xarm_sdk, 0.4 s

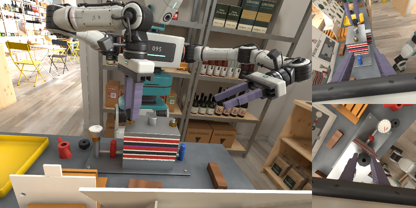R 526 -165 1042, 0 0 -100, -95 -31 0, 36. L 544 140 1094, -16 -85 -50, -98 19 0, 56. Base. Camera 955 -232 1265, -87 29 -39, 26 96 12
right.set_servo_cartesian([526.3, -165.2, 1042.2, -179.9, 0.1, -71.9])
right.set_gripper_position(237)
left.set_servo_cartesian([543.9, 140.2, 1093.5, -180.0, -59.9, -100.8])
left.set_gripper_position(371)
base.move(0.0, 0.0, 0.0)

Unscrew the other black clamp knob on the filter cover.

right.set_servo_cartesian([526.2, -165.2, 1042.0, -180.0, 0.1, -21.0])
right.set_gripper_position(0)
left.set_servo_cartesian([543.7, 140.5, 1093.9, -180.0, -59.9, -100.8])
